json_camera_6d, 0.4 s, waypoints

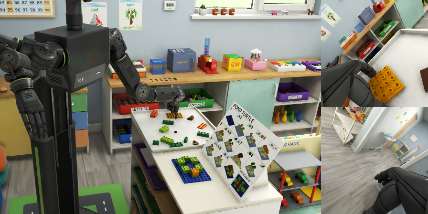R -363 63 1034, -5 91 40, 63 34 -70, 81, tips 13 -10 103, 18 89 104, 3 90 105, -11 90 102, -24 88 86. L 85 45 2147, -5 91 41, 17 41 -90, 72, tips 13 3 104, 20 -82 105, 5 -82 105, -8 -34 55, -18 -33 50. Base. Camera 910, 5 -92 -40
{"right": {"position": [-0.363, 0.063, 1.034], "rotation": [0.777, -0.213, 0.592, 0.627, 0.344, -0.699], "gripper": 0.081, "thumb": [0.013, -0.010, 0.103], "index": [0.018, 0.089, 0.104], "middle": [0.003, 0.090, 0.105], "ring": [-0.011, 0.090, 0.102], "little": [-0.024, 0.088, 0.086]}, "left": {"position": [0.085, 0.045, 2.147], "rotation": [0.984, -0.024, 0.174, 0.169, 0.410, -0.896], "gripper": 0.072, "thumb": [0.013, 0.003, 0.104], "index": [0.020, -0.082, 0.105], "middle": [0.005, -0.082, 0.105], "ring": [-0.008, -0.034, 0.055], "little": [-0.018, -0.033, 0.050]}, "base": [0.000, 0.000, 0.000]}

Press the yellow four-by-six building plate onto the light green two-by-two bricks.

{"right": {"position": [-0.363, 0.063, 1.034], "rotation": [0.777, -0.213, 0.592, 0.627, 0.344, -0.699], "gripper": 0.081, "thumb": [0.013, -0.010, 0.103], "index": [0.018, 0.089, 0.104], "middle": [0.003, 0.090, 0.105], "ring": [-0.011, 0.090, 0.102], "little": [-0.024, 0.088, 0.086]}, "left": {"position": [0.084, 0.047, 2.147], "rotation": [0.984, -0.023, 0.174, 0.169, 0.409, -0.897], "gripper": 0.049, "thumb": [0.013, -0.004, 0.104], "index": [0.020, -0.073, 0.105], "middle": [0.005, -0.076, 0.105], "ring": [-0.008, -0.034, 0.055], "little": [-0.017, -0.033, 0.050]}, "base": [0.000, 0.000, 0.000]}
